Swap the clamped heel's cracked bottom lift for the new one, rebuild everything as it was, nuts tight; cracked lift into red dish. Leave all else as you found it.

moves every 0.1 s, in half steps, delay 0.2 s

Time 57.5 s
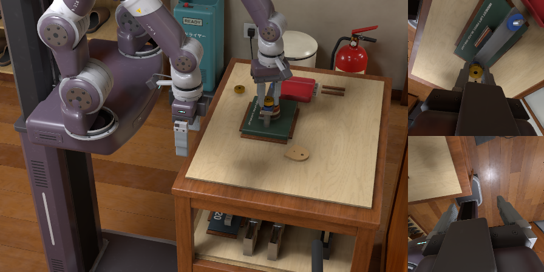C537 R496747569500600500476500403094e448640578 L549766637500600500591500542030e506657654

L498496500500428500500
L498496502500474500500
hold
L498498500
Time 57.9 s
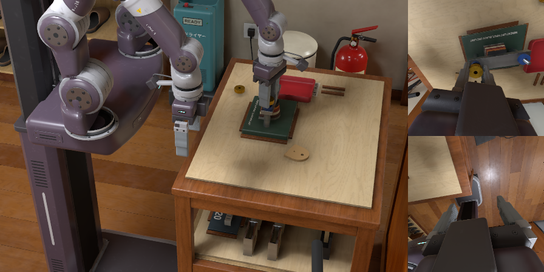C537 R496747569500600500476500403094e448640578 L549765637500600500556500583030e505657654

L498496500
L498484500
L496470501500506500500
L486462500500530500500
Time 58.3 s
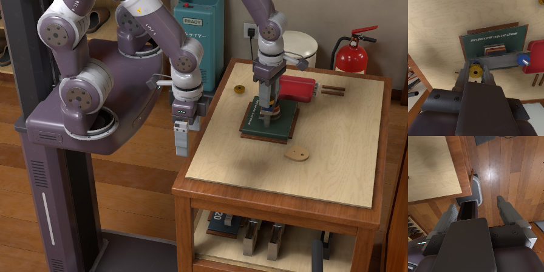C537 R496747569500600500476500403094e448640578 L549765637500600500556500583030e505657654

L474466498500560500500
L464478494500586500500
L459492493500602500500
L456498495498610502500
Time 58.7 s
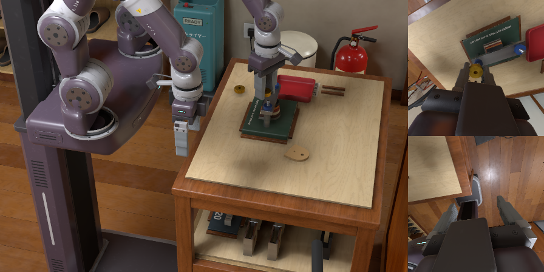C537 R496747569500600500476500403094e448640578 L546758637501600500578499563030e501653655

L456498495500610502500
L454500495500610500500
L456504495500608500500
L456524495500610502500
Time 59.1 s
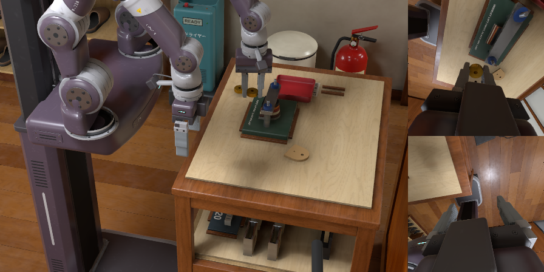C537 R496747569500600500476500403094e448640578 L536758635501600500597499478030e493649655

L456546495500610502500
L456568495498610502500
L456578497498608500500
L456584497500610500500
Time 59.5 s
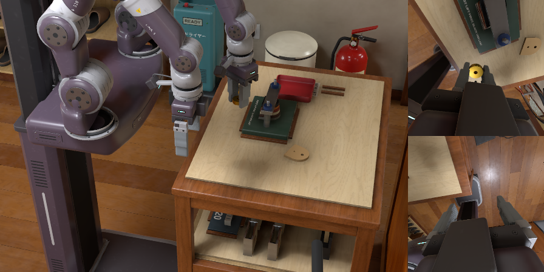C537 R496747569500600500476500403094e448640578 L527767634500600500551500414030e494652652

L456580495500608500500
L462570496498596500500
L470554497498576500500
L482536499500544500500
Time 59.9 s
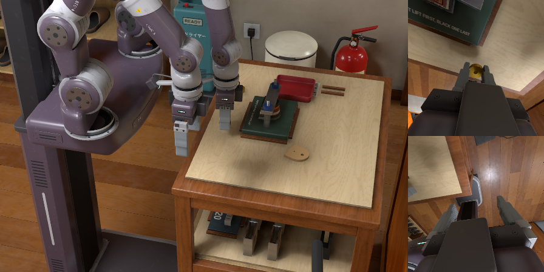C537 R496747569500600500476500403094e448640578 L518785633500600500476500403030e499661645

L492522501500516500500
L498510500
hold
hold
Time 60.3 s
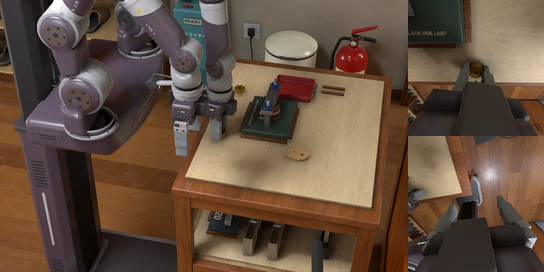C537 R496747569500600500476500403094e448640578 L516790632500600500457500410030e501665642

L500500500500500500515
L500496500
L498490500
L500480502
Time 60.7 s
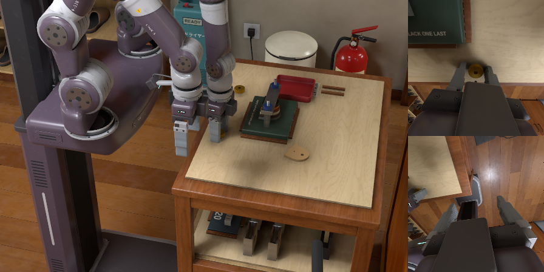C537 R496747569500600500476500403094e448640578 L516790632500600500457500410045e501665642

L506458503
L514436502
L536422506
L559416510500500500492
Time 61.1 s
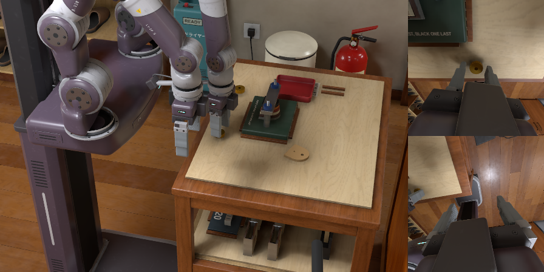C537 R496747569500600500476500403094e448640578 L517782632500600500457500410045e498659646

L581414511
L595418513
L597434514
L591458515
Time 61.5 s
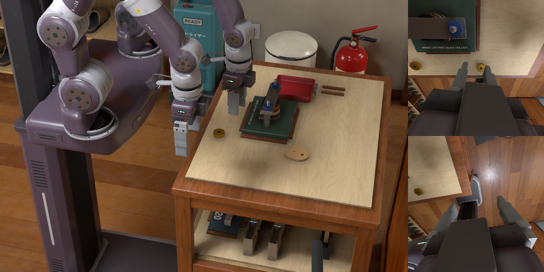C537 R496747569500600500476500403094e448640578 L533764635500600500457500410037e496651654

L571494511
L545524507
L524540504
L506542503
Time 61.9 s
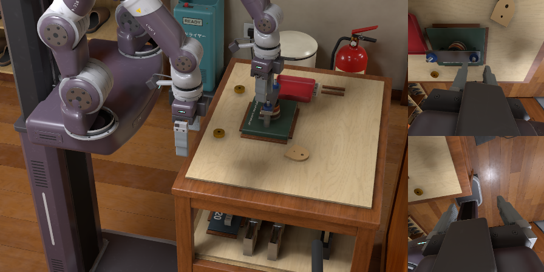C537 R496747569500600500476500403094e448640578 L548762637500600500457500410037e503655655

L500532502
L498520502
L498510500
L498502500500500500463
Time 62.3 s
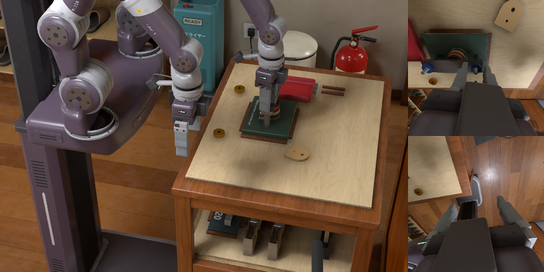C537 R496747569500600500476500403094e448640578 L549769637500600500457500410037e507659653

hold
hold
hold
hold
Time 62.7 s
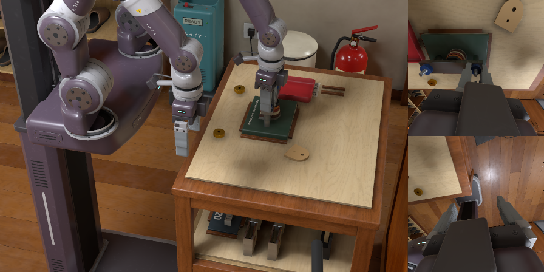C537 R496747569500600500476500403094e448640578 L549770637500600501457500410022e507659653

hold
L498484502
L498468500
L496452497
L489446492
L473460477
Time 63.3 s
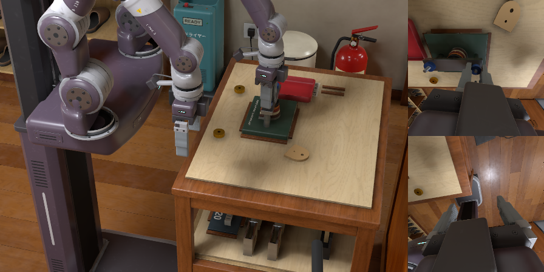C537 R496747569500600500476500403094e448640578 L549764637500600500457500410022e505656654

L456488460
L438526443
L429554436
L436572443
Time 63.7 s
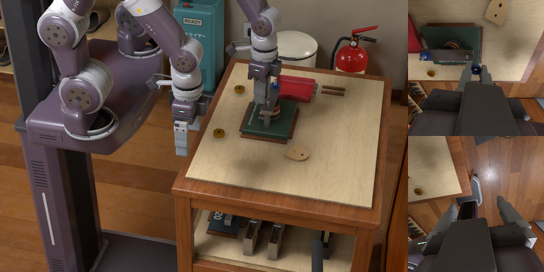C537 R496747569500600500475500403094e448640578 L541761629500600501457501410022e499653651

L450580458
L471582477
L489576492
L496566499
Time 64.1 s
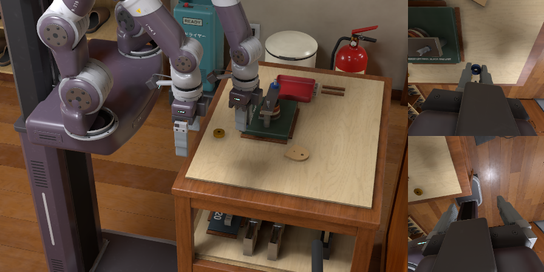C537 R496747569500600500476500403094e448640578 L530778620500600501457501410022e501661641

L498552502
L498536502
L500520500
L498508502
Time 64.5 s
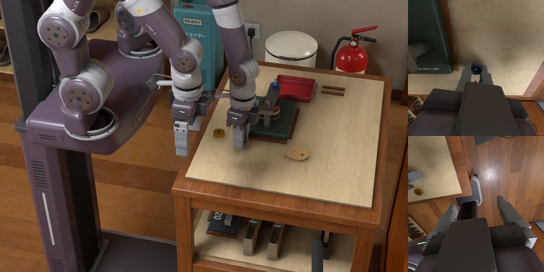C537 R496747569500600500476500403094e448640578 L530789619500600500457500410022e506669637

L498502502
hold
hold
L498500502500498500516
L498496502
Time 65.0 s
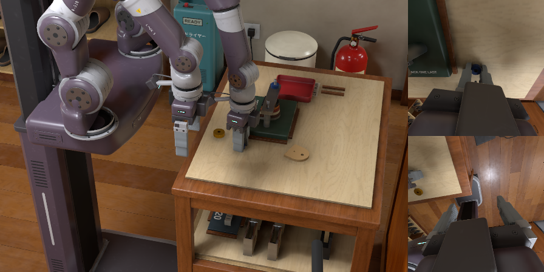C537 R496747569500600500476500403094e448640578 L530790619500600500457500410022e506670637

L498488502500500500500
L498476500
L500452500
L501430504
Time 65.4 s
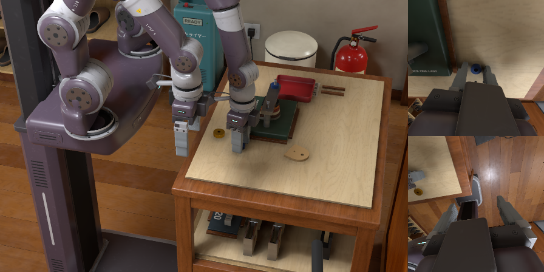C537 R496747569500600500476500403094e448640578 L530789619500600500458500409038e505668638

L506416515
L515410531
L530412555
L543420574
